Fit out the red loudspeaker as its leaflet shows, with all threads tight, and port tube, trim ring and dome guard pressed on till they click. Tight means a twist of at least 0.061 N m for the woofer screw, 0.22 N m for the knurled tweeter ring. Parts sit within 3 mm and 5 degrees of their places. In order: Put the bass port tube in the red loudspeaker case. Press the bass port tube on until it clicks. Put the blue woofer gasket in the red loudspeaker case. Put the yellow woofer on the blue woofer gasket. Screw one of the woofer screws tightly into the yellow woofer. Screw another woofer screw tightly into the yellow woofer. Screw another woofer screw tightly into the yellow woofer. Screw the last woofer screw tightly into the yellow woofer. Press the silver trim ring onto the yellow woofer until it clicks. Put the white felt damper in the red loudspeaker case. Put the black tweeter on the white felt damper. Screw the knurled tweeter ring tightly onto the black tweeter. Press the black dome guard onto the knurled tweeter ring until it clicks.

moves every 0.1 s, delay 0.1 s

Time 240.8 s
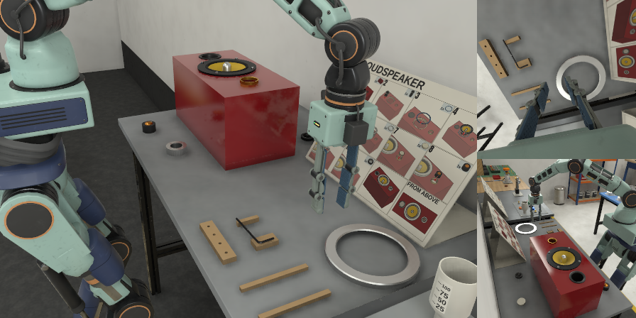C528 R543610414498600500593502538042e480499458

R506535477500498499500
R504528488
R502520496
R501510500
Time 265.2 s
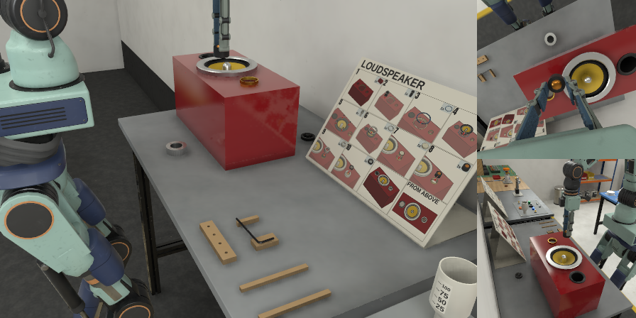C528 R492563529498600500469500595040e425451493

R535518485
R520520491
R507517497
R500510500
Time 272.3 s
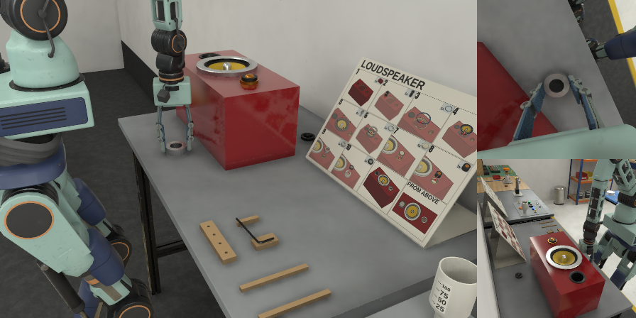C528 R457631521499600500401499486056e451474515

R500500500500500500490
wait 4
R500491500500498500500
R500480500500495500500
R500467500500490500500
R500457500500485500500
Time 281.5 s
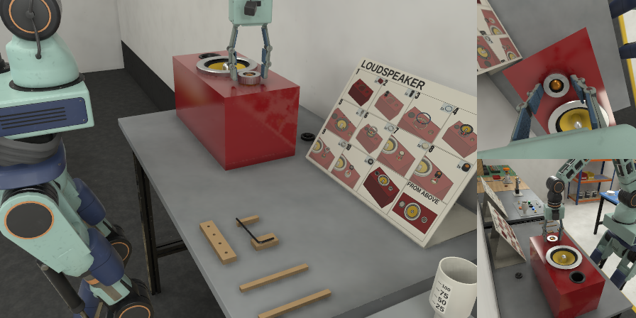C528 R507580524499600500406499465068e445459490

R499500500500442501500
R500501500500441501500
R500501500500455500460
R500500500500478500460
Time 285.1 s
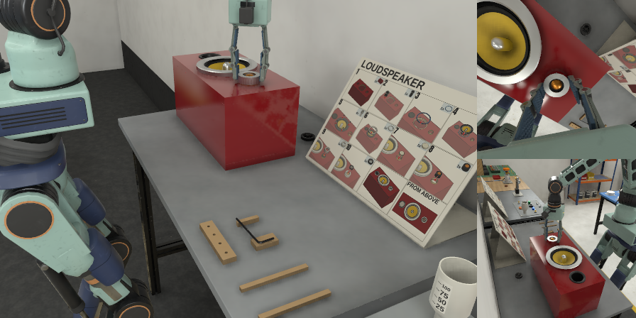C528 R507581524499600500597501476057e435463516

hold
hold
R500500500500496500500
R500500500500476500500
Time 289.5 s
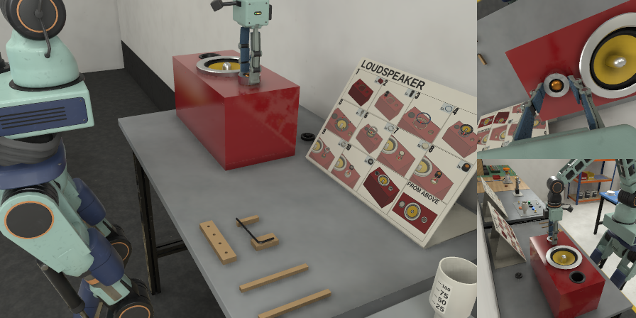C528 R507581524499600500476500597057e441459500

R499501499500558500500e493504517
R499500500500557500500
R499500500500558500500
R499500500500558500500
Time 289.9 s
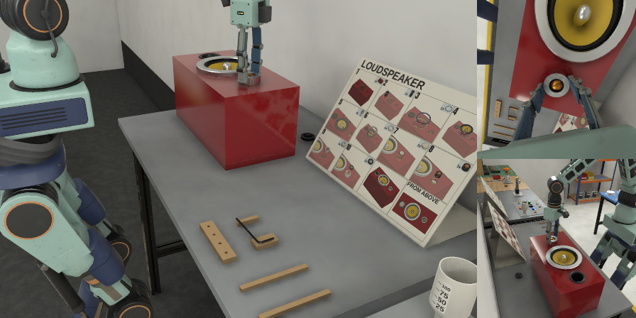C528 R507581524499600500560500580057e438460506

R499500500500559500500
R500500500500557500500
R500500500500553500500
R500500500500534500500
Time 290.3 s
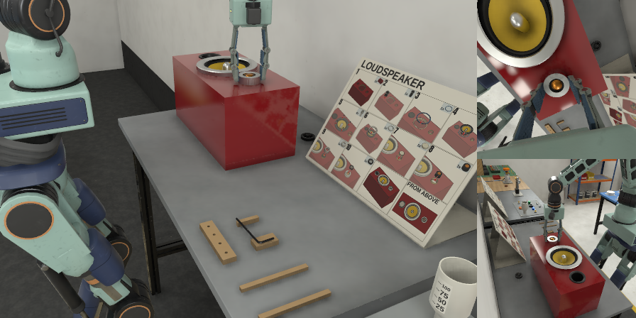C528 R507581524499600500600501507057e436462513

R500500500499512500500
hold
hold
R500500500500499500514
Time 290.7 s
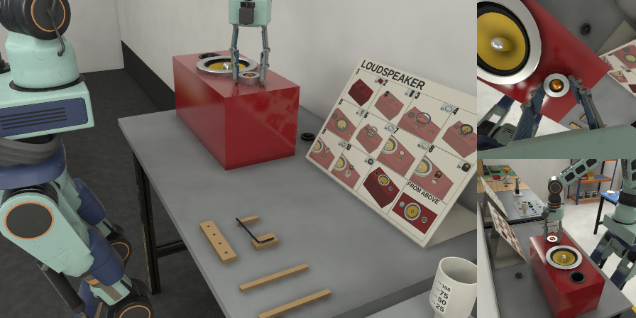C528 R507581524499600500597501476057e435463515

R500500500500499500512
hold
hold
hold
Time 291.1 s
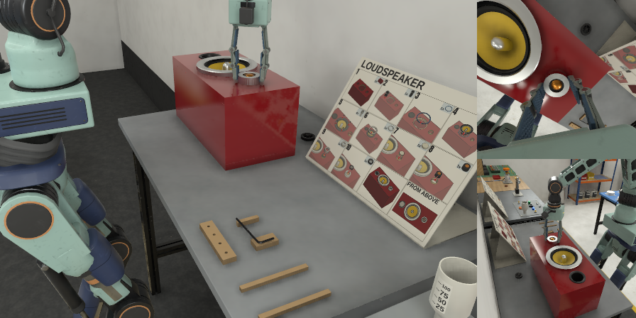C528 R507581524499600500597501476057e435463515

hold
R500500500500496500500
R500500500500476500500
R500500500500454500500
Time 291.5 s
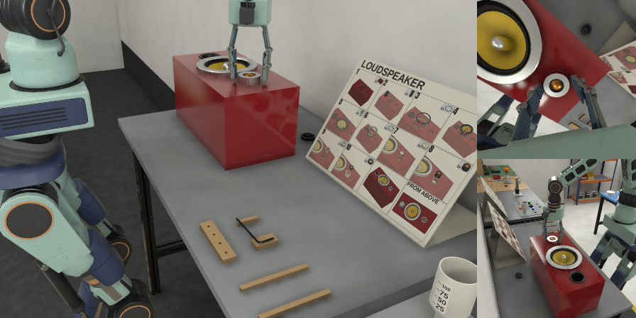C528 R507581524499600500598501479069e435463515

R500500499500444500500
R500500499500443500500
R500500500500442501500
R500500500500442501500
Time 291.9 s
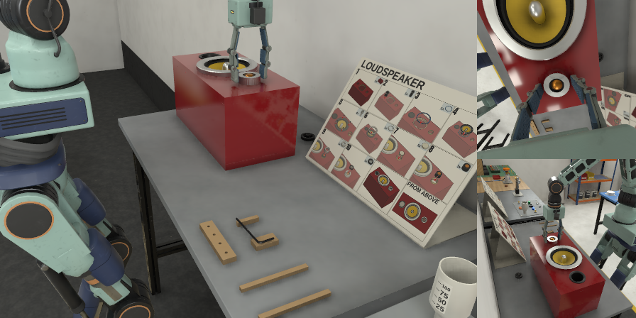C528 R507581523500600500585501553069e437461509

R500500500500442500500
R500500500500442500500
R500500501500442500500
R500500500500442501500
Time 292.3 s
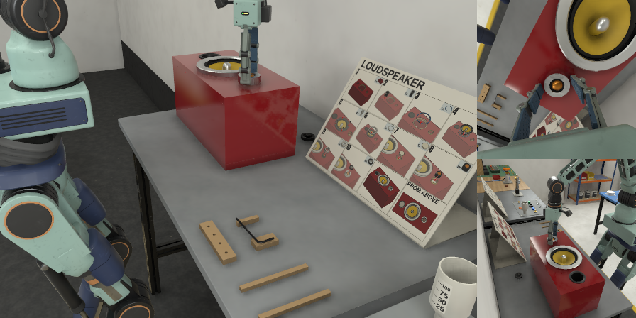C528 R507581523500600500515501599069e440460503

R500500500500442501500
R500500500500442500500
R500500500500442500500
R500500500500443501500
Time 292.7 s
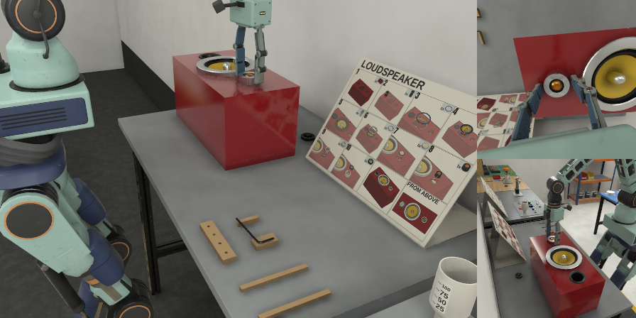C528 R507581524500600500433500574069e442459497

R500500500500443501500
R500500500500442500500
R500500500500443500500e504499491
R500500500500442500500
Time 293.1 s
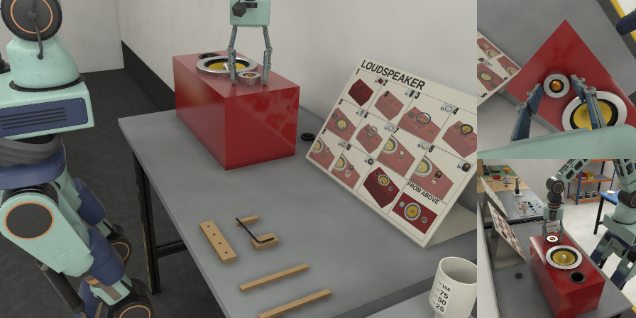C528 R507581524499600500400499498069e445459491

R500500500500441500500
R500500499500441501500
R499500500500442501500
R500501501500447500460
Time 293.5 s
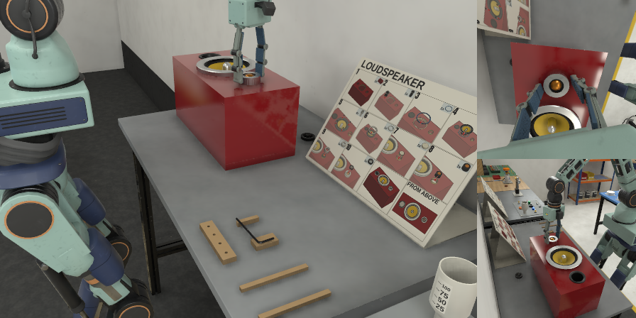C528 R507581523499600500438499421069e447459486

R500500500500466500460
R500500500500487500460
R500500500500498500460
R500500500500505500490
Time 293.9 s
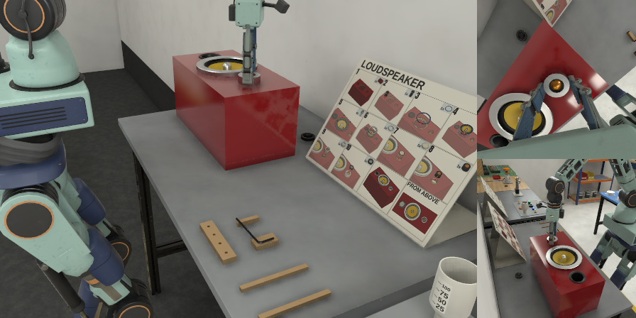C528 R507581524499600500486499401057e449460483

R500500500500525500490
R500500500500546500490
R500500500500556500500
R500500500500558499500
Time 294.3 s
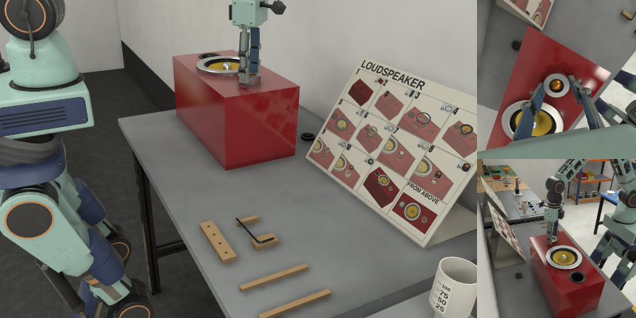C528 R507581524499600500452499412057e448460485

R500500499500558499500
R500500499500557499500
R500500499500557499500
R500500500500557499500
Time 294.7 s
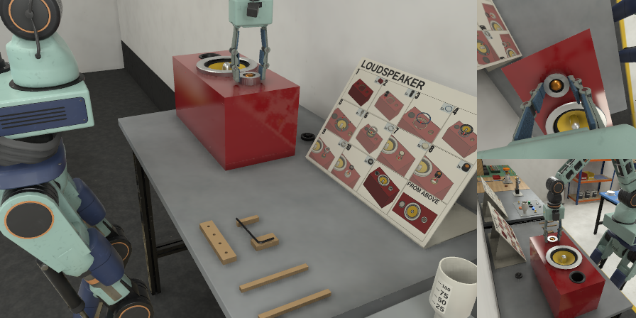C528 R507581524499600500402499481057e445459491

R500500499500558499500
R500500499500558499500
R500500499500557500500
R500500500499558500500
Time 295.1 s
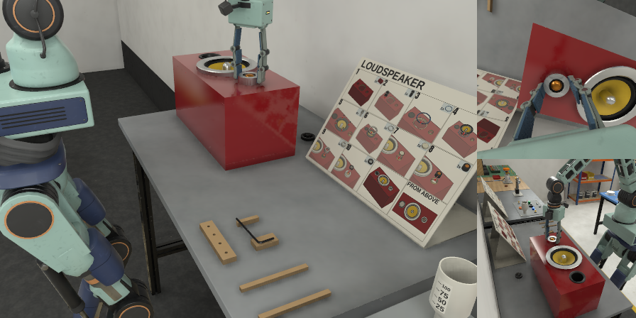C528 R507581524499600501421499562057e443459496

R500500500499558500500
R500500500499558500500e492502517
R500500499499557500500
R500500499499557500500
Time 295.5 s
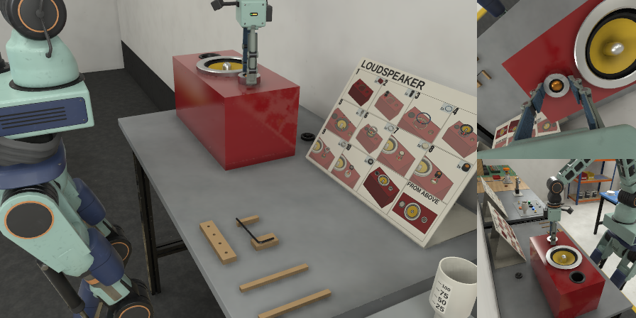C528 R507581524499600500497499600057e441459502

R500500499499557500500
R499500500499558500500
R499500500499558500500
R500500500499558500500
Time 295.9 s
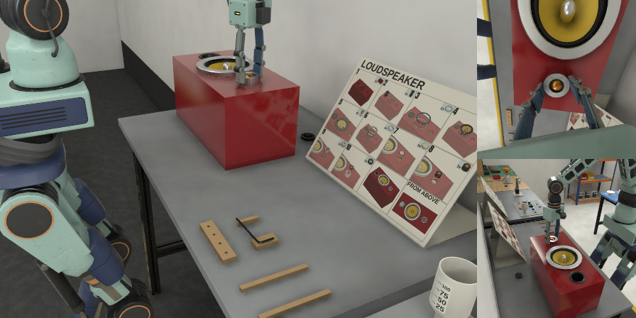C528 R507581524499600501574500567057e438461508

R500500500500558500500
R500500500500554500500
R500500500499534500500
hold
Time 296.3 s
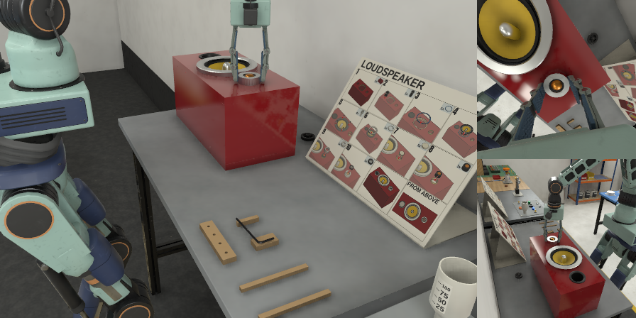C528 R507581524499600501599501490057e436462514

R500500500500503500500
hold
R500500500500501500515
R500500500500501500512
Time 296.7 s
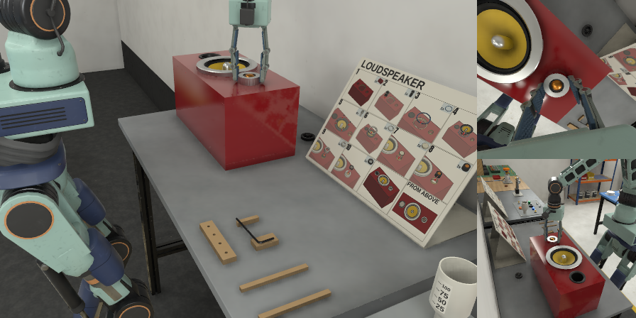C528 R507581524499600500598501479057e435463515

hold
hold
R500498500
R499491500
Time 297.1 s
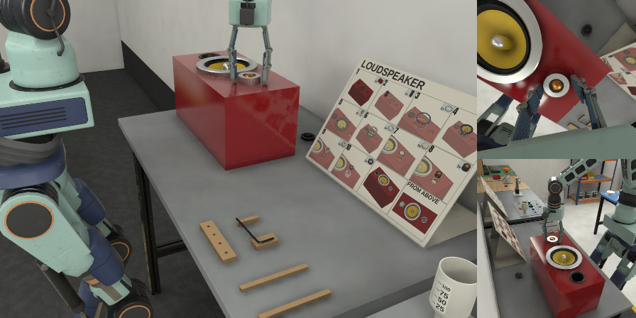C528 R507581524499600500598501479069e435463515

R501482501500499500491
R512476505500493500500
R526474510500486500500
R537481515500482500500
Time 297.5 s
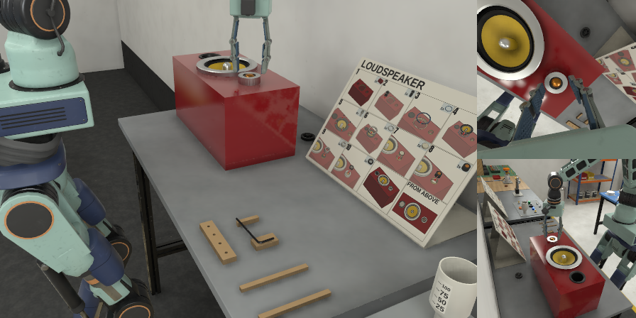C528 R509575524499600500599501483060e434461513

R542489518500480500500
R545496520500480500500
R546502520500480500500
R545510520500480500500
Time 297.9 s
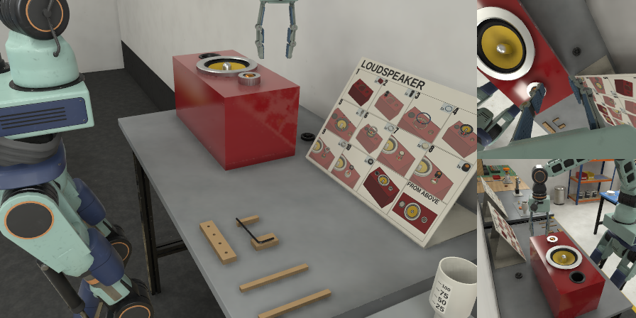C528 R527568532499600500599501512060e446470516

R543517519500480499500
R537528516501480499500
R529537513501480499500
R521545509501480499500
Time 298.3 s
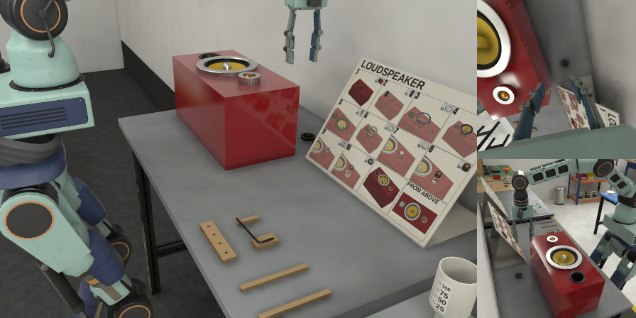C528 R545575540498600499591502540060e463488517

R513548507501480499500
R508551504501480499500
R505551502501480499500
R503551501501479499500
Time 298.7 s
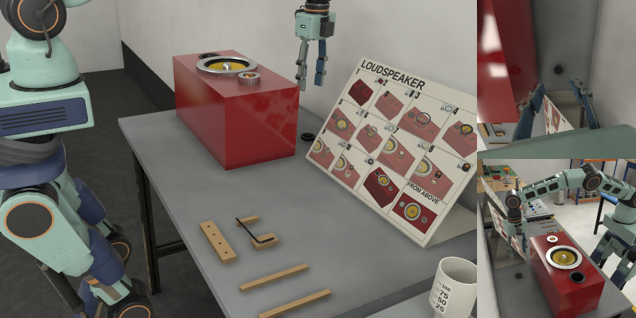C528 R551595543498600500575501566060e471502518

R501549500500480499500
R500545501500482500500
R500539501500485500500
R501529499500491499500
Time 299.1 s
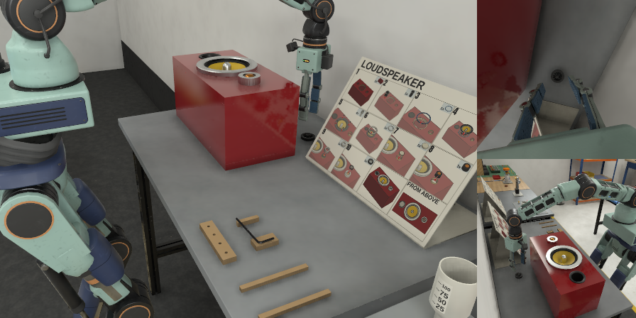C528 R552617543498600500553501585060e475514518

R500518500501496499500
R500508500
R500503500500499500500
hold
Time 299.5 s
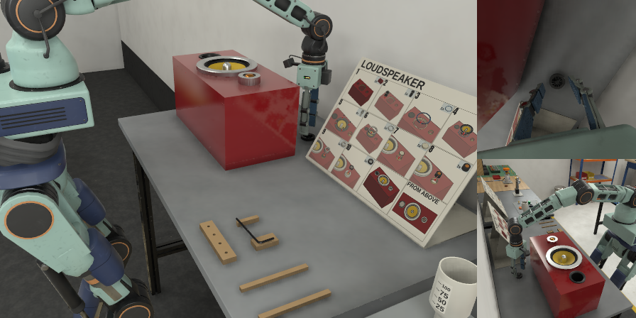C528 R552626543499600500545500589060e477519517

hold
R501504500500501500500
R502509500
R501510499
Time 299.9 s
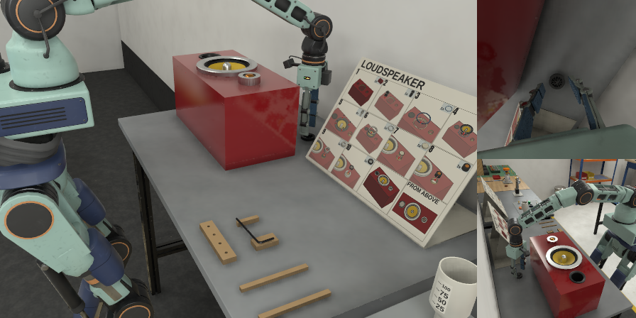C528 R552626543499600500544500590060e477520517

R501507500
R500506500
R500506500
hold
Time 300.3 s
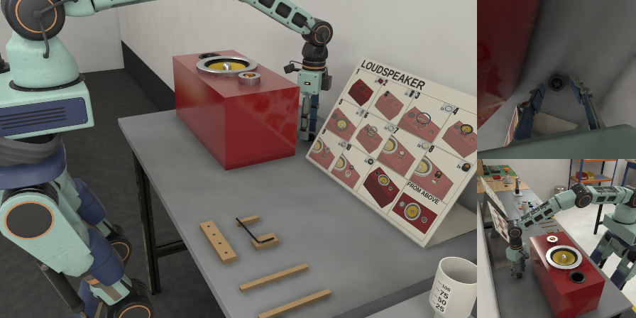C528 R552630543499600500545501589060e478523517

R500501500
R500500500501500500460
R500500500500500500460
R500499500500500500460
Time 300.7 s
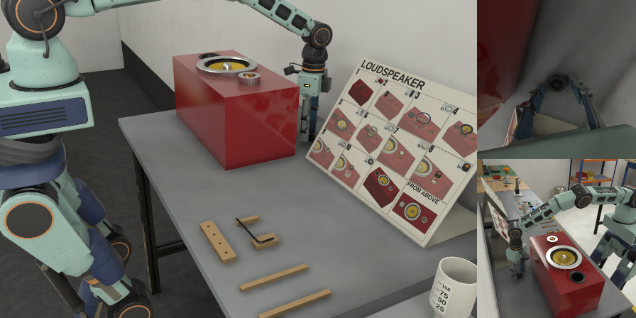C528 R552631543499600500545500589060e478523517

hold
R500500500
hold
R500500500500500500460
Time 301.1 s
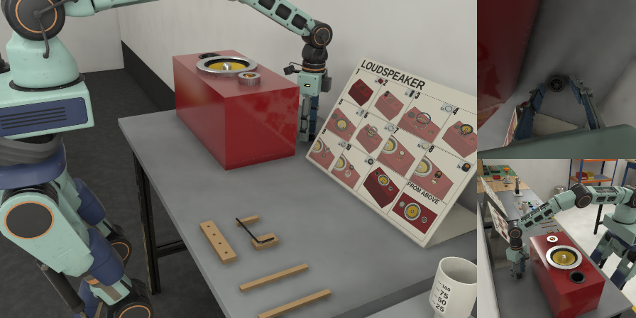C528 R552631543499600500545500589059e478523517

R500500500500500500460
R500500500500500500490
R500500500500500500490
R500500500500500500490
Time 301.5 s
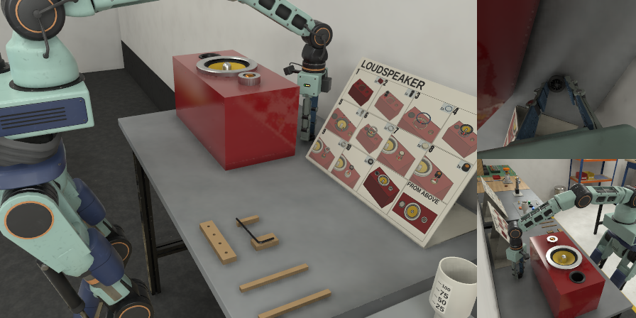C528 R552631543499600500545500589041e478523517

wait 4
R500490500
R500477500e495484503
R500462500
R499452500
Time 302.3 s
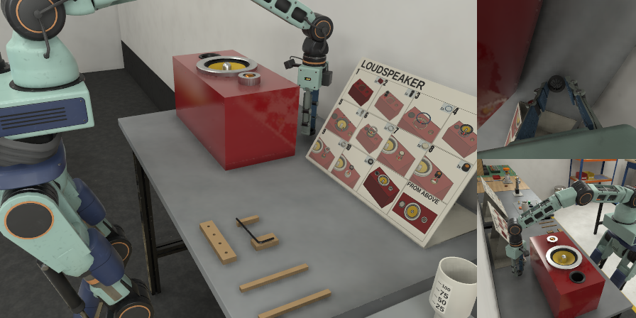C528 R552624543499600501545500589041e477520517

R499446499
R498444499
R495445498
R492445496
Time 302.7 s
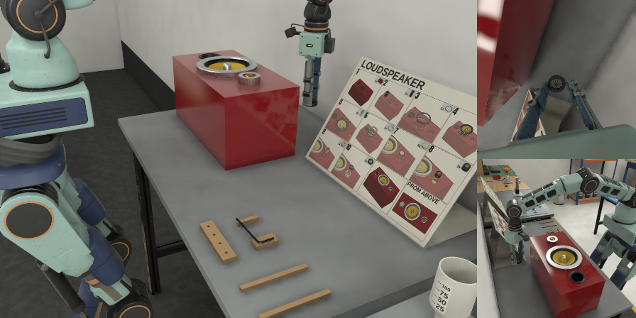C528 R552601543500600501545499589041e473505517

R487447494
R480450492
R471455488
R463463483
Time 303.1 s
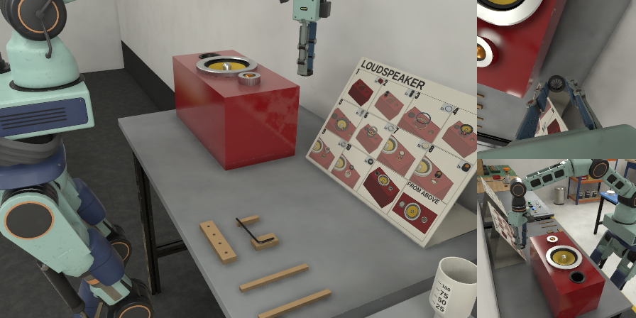C528 R545578540500600501545499590041e465488514

R457472481
R453480480
R450487479
R449494478
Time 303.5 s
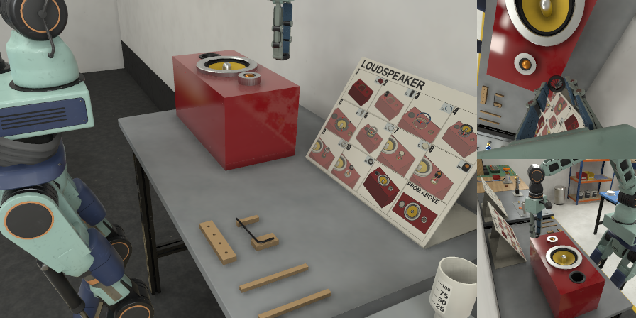C528 R526567532500600501544499590041e449468509

R454504480499501501500
R462512484
R478517491
R494517497500500501500
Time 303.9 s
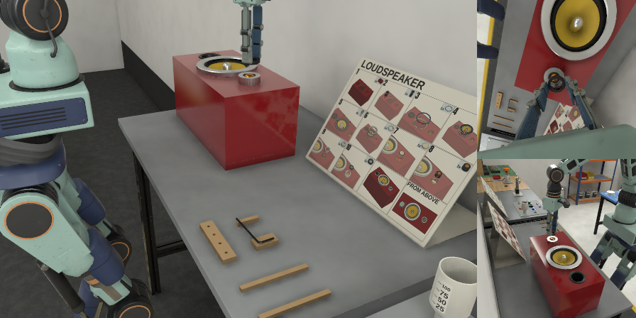C528 R508569524500600500545500589041e435457502

R500512500
hold
hold
hold
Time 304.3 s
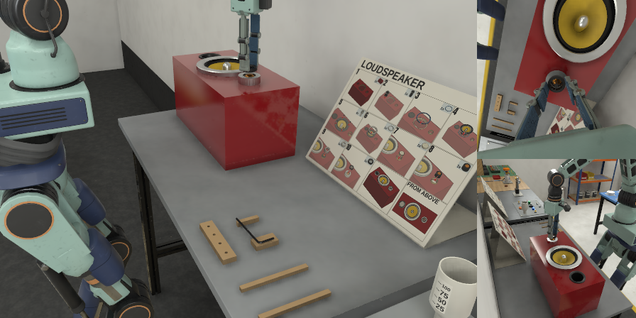C528 R507573524499600500545500589041e436457503

R501504500
R500508500
R500509500
R500507500
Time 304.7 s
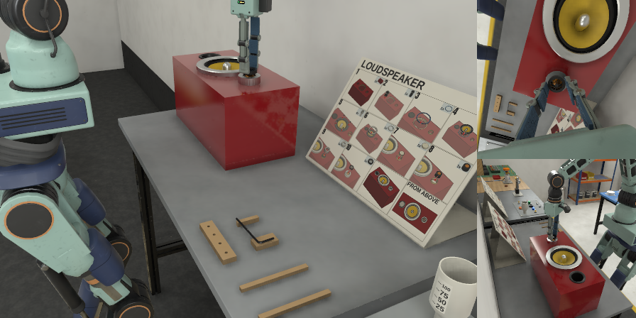C528 R507575524499600500545500589041e436458503

hold
R500501500
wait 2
R500502500
R500504500
